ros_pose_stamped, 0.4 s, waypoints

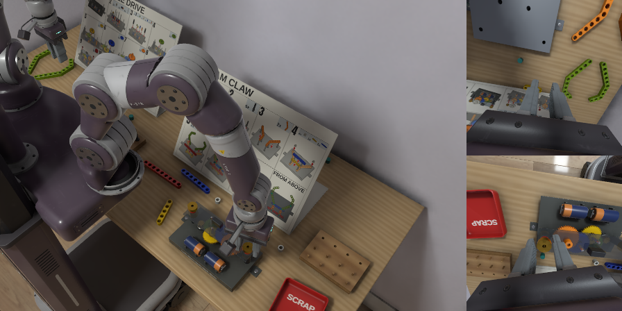R 167 -487 97, -1 0 -100, -31 95 0, 32. L 287 371 137, 0 0 -100, -1 100 0, 23. Base. Camera -230 -769 1029, 49 40 -78, 64 -77 0
right_pose: {position: {x: 0.1673, y: -0.4871, z: 0.0965}, orientation: {x: 0.155, y: -0.988, z: 0.000, w: 0.003}}
right_gripper: {position: 0.0324}
left_pose: {position: {x: 0.2868, y: 0.3714, z: 0.1369}, orientation: {x: 0.003, y: -1.000, z: 0.002, w: 0.001}}
left_gripper: {position: 0.0232}
base: {forward: 0.0000, left: 0.0000, turn_left: 0.000}

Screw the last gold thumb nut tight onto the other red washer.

right_pose: {position: {x: 0.1666, y: -0.4868, z: 0.0963}, orientation: {x: 0.572, y: -0.820, z: 0.001, w: 0.003}}
left_pose: {position: {x: 0.2874, y: 0.3709, z: 0.1370}, orientation: {x: 0.000, y: -1.000, z: 0.000, w: 0.004}}
base: {forward: 0.0002, left: -0.0004, turn_left: 0.000}
